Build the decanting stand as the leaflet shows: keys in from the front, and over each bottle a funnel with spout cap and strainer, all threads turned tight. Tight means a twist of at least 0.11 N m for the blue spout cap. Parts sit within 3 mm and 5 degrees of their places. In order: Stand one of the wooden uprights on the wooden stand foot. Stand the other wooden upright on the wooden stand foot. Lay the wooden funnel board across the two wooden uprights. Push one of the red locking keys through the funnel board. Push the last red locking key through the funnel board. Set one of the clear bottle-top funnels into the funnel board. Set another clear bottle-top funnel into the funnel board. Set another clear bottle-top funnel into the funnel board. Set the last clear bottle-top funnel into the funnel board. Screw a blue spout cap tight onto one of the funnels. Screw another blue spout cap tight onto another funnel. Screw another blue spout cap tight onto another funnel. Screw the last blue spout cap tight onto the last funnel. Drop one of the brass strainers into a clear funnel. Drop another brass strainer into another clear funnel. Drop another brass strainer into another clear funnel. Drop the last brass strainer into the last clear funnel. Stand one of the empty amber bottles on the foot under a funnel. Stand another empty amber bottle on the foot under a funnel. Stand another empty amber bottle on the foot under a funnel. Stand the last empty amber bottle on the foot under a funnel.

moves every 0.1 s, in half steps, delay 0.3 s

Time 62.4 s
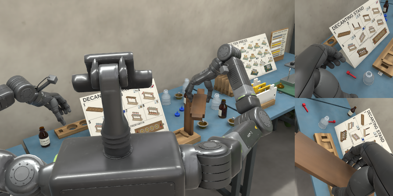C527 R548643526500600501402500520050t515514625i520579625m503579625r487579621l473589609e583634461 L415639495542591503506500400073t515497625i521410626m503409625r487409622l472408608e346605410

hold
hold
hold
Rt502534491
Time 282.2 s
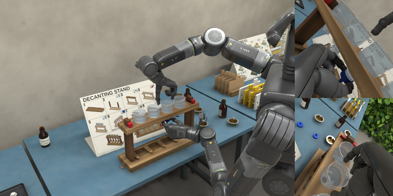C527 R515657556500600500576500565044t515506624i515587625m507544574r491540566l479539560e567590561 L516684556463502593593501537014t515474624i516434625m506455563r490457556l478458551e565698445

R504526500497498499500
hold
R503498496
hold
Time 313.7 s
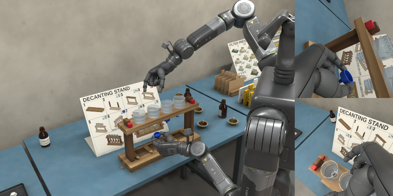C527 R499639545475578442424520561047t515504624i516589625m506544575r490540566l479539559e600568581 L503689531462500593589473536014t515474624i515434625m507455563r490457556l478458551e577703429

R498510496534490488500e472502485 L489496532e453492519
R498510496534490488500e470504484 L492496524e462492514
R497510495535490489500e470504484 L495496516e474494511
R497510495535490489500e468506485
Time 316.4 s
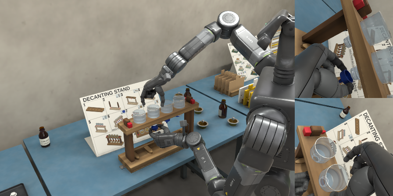C527 R499656546501600500401501517047t515504624i516589625m506544575r490540566l479539559e586580583 L501689545463500593589473536014t515474624i515434625m507455563r490457556l478458551e563700438

R500514496
hold
hold
hold
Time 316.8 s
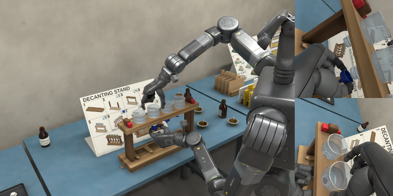C527 R499661546500600500400500491047t515504624i516589625m506544575r490540566l479539559e587586587 L501689545462500593589473536014t515474624i515434625m507455563r490457556l478458551e563700438

hold
Rt500505500i500495500
Rt500511500i500489500
Rt500509500i500491500m500500499
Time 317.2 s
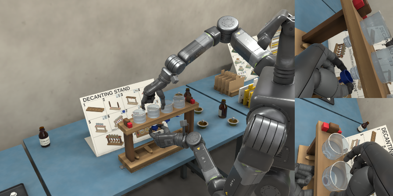C527 R499662546500600500400500491047t515504624i516589625m506544575r490540566l479539559e587586587 L501689545462500593589473536014t515474624i515434625m507455563r490457556l478458551e563700438

Rt499500500i500499500
Rt500507500i500491500
Rt502526496i502473495m500500497r500501498l500501498
Rt504544488i505458486r500500497l501500497
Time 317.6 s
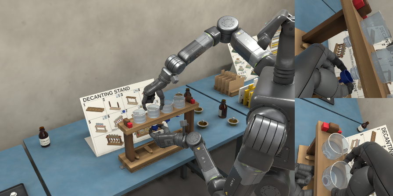C527 R499662546500600500400500492036t515511624i516581625m506544574r490540566l479539559e587586587 L501689545462500593589473536014t515474624i515434625m507455563r490457556l478458551e563700438

Rt504545486i505458484m500500497r500500497l501501497
Rt504542487i507461486m500500497r500500497l501501498
Rt502533492i505469491m500500497r500500497l500500498
Rt501523496i502477495m500500497r500500497l500500498 Lt500481494i503520493
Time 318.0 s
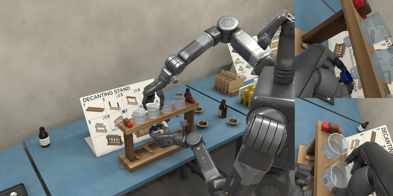C527 R499662546500600500400500492031t515514624i513577625m506544571r490540564l479539557e587586587 L501689545462500593589473536014t515474624i515434625m507455563r490457556l478458551e563700438

Rt500515498i503484498m500500497r500500497l500500498
Rt500511499i502489499m500500497l500501498
Rt500507499i501492499m500500497r500501497l500501498 L501494497
Rt501506499i501494499m500501498r500501498 L501488497501500502500
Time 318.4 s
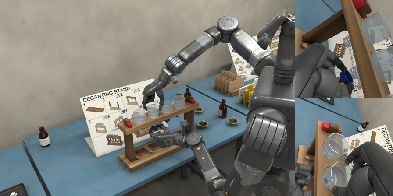C527 R499662546500600500400500492030t515515624i515577625m506544568r490540560l479540554e587586587 L501689545462500593589473536014t514474624i515434625m507455563r490457556l478458551e563700438

Rt501505500i501495500m500501500r499502500 L500484500499500503500t503480495
Rt501507500i501493500m500500502l500500501 L500484500
Rt501512499i501488499 L499488498
Rt501519497i501482497m500499500 L498492496
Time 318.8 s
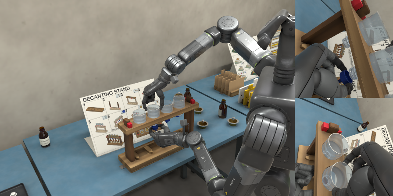C527 R499662546500600500400500492034t514512624i515578625m506545564r490541557l479541552e587586587 L501687545462499593589474536014t513474624i515435625m507455563r490457556l478458551e563700438

Rt502523496i502478495m500500498r500500499l500500499 L496496496
Rt501520497i502480496r500501498l500501499 L496496496
Rt501517498i502483497m500501498l500501498 L496496496498500505500
Rt501514498i501487498 L498496496494500519500
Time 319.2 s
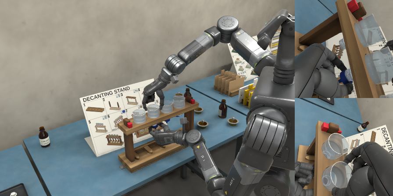C527 R499662546500600500400500492033t514513624i515578626m506544566r490542558l478541553e587586587 L500686545462500593590474536014t514474624i515435625m507455563r490457556l478458551e562700439

Rt501512499i501489499r500500499 L498498496489500528500
Rt501510499i501490499m500500499 L500496496487500533500
L501494497489500528500t504479494i503519494
L502494499493500517500
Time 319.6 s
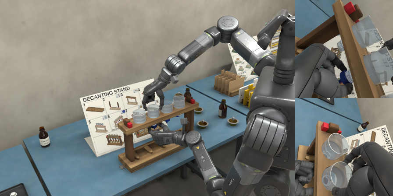C527 R499662546500600500400500492033t514513624i515578625m506545564r490543557l478542551e587586587 L500685545463500593591483537014t514474624i515435625m507455563r490457556l478458551e562700438

L502494499
Rt500512499i500488498
Ri500487498
Rt501513499
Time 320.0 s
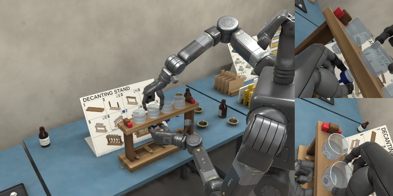C527 R499662546500600500400500492034t515513624i516578626m506545563r490543556l478542551e587586587 L500685545463500593593500537014t515474624i515435625m507455563r490457556l478458551e560700437

hold
L501498497
hold
R501498497500508500500
R501498497500528500500e492498493
R501498497500554500500t501512499i501489499e481512494
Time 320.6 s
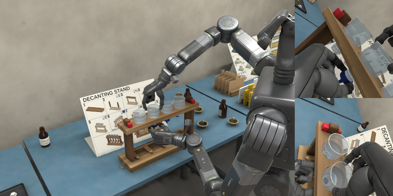C527 R499662546500600500400500491033t514513624i515578625m506545563r490543556l478542551e587586587 L500684545463500593593500537014t515474624i515435625m507455563r490457556l478458551e560700437

R502498499500582500500e463512480
R502498499500602500500 L501496497
R501498497500610500500t501511499
R500498496502614499500
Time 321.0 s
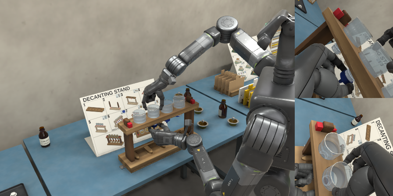C527 R499662546500600500401500511033t514513625i515578625m506545563r490543556l478542551e585586586 L500685545463500593593500537014t515474624i515435625m507455563r490457556l478458551e560700437

R501498497502614499500
R503498496500612500500e432526436
R504498498500612500500
R504500498499610498500
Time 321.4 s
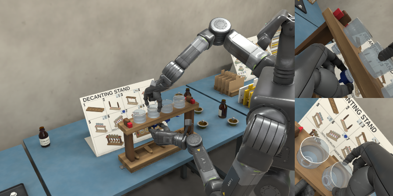C527 R499662547500600500435500576033t514513625i515579626m506545563r490543556l478542551e573585575 L500684545463500593593500537014t515474624i515435625m507455563r490457556l478458551e560700437

R504498498501612497500e449530434
R503498496502612499500 L502496499
R503498496501610502500
R504500498500610500500
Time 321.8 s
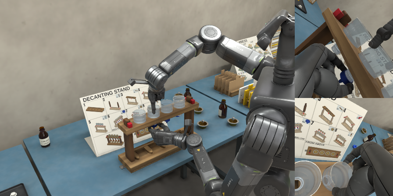C527 R500662547500600500508500600033t514513625i515579626m506545563r490543556l478542551e561591562 L500684545463500593593500537014t515474624i515435625m507455563r490457556l478458551e560700437

R504500500500608500500e472532453
R502500499500594500500e479510445
R499496498501556502500
hold
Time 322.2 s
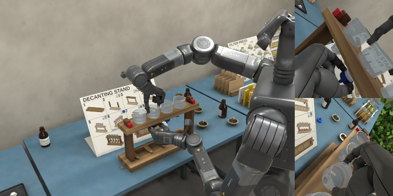C527 R500662546500600500577500564033t514513625i515579626m506545563r490543556l478542551e553599552 L500684545463500593593500537014t515474624i515435625m507455563r490457556l478458551e560700437

hold
hold
hold
R502498499
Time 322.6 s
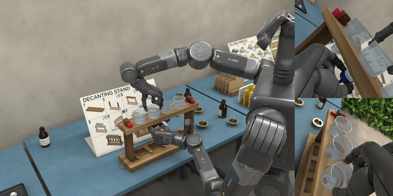C527 R500662546501600500597499525033t514513624i515578626m506545563r490543556l478542551e550601545 L500684545463500593593500537014t515474624i515435625m507455563r490457556l478458551e560700437

hold
R503498501 L502496499
hold
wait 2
Rt502507499i501493499
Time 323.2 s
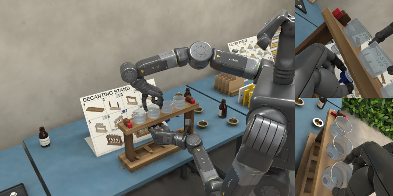C527 R500662546500600500597500526033t514513624i515578626m506545563r490543556l478542551e550601545 L500684545463500593593500537014t515474624i515435625m507455563r490457556l478458551e560700437

Rt500502500i500498500
Rt500499500i500501500
Rt500499500i500501500
Rt500498500i500502500
Rt500498500i500502500
R504492498t500498500i500502500
R504476498e500480487
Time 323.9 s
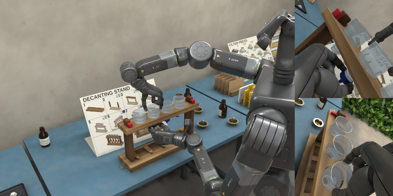C527 R500662546500600500597500526037t514511624i515580626m506545563r490543556l478542551e550601545 L500684545463500593593500537014t515474624i515435625m507455563r490457556l478458551e560700437

R502464499e503472479
R501474497e502480481
Rt501501500i500501500m500499504r500499502l500499503
Rt501502500m500499506r500498506
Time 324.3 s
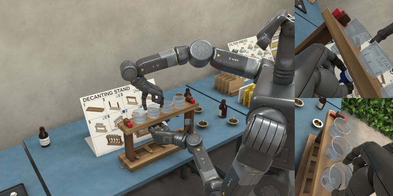C527 R500659546500600500597500526040t513509624i515582626m506545563r490543556l478542551e550599545 L500684545463500593593500537014t515474624i515435625m507455563r490457556l478458551e560700437

R501498502m500500506r500500505l501498506
Rt501501500m500500506r500499502l501499503
Rm500500505r500500502l500500503
Rm500499504r500500502l500500502
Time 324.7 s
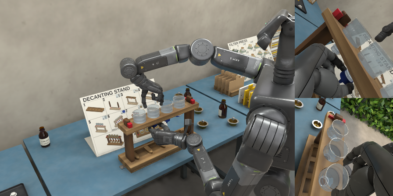C527 R500657546500600500597500526039t514510624i515583626m506544567r490541560l478541554e550597542 L500684545463500593593500537014t515474624i515435625m507455563r490457556l478458551e560700437

Rt500498500i500502500r500500502
R504498500500472500500t500496500i500504500m500500501r500500502e506490513
R504500500500434500500m500500501r500500502l501500501e514482533
R504498498500408500500r500500502e522484554
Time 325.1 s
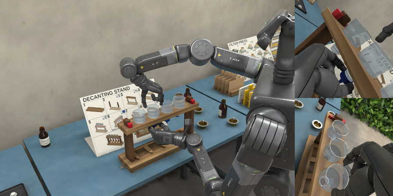C527 R500657546500600500597500526038t515510624i515583626m506543573r490541563l478540558e550597542 L500684545463500593593500537014t515474624i515435625m507455563r490457556l478458551e560700437

R502496499500400500500e525486559
R500496500500398500500r500499501l500499501
R500496500501400502500
R502496499501400502500
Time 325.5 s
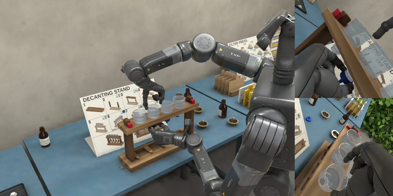C527 R500657546501600500574500567043t515507624i515587626m506543574r490541565l479540559e553594548 L500684545463500593593500537014t515474624i515435625m507455563r490457556l478458551e560700437

R504498498500400500500
R502498499499400498500
R502500499500402500500
R502498499500400500500
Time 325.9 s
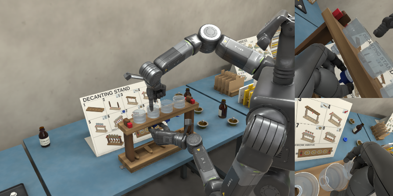C527 R500657546500600500511500599044t515506624i515587626m506543574r490540566l478539560e560587559 L500684545463500593593500537014t515474624i515435625m507455563r490457556l478458551e560700437

R504498498500400500500
R502498499500400500500e563506569
R502498499500402500500
R502498499500402500500
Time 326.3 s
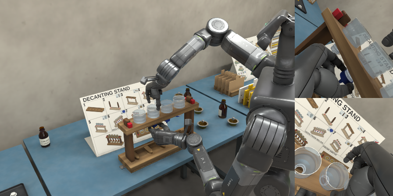C527 R500657546501600500443500582044t515506624i515587626m506543574r490540566l478539560e571584572 L500684545463500593593500537014t515474624i515435625m507455563r490457556l478458551e560700437

R502500499498404501500
R503510501498430501500
R502526504497466499500
R503530501
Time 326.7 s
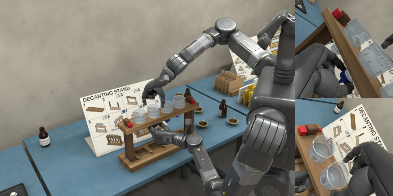C527 R500657546500600501403500525044t515506624i515587626m506543574r490540566l478539560e583587585 L500684545463500593593500537014t515474624i515435625m507455563r490457556l478458551e560700437

R502516499
hold
hold
Ri500501500
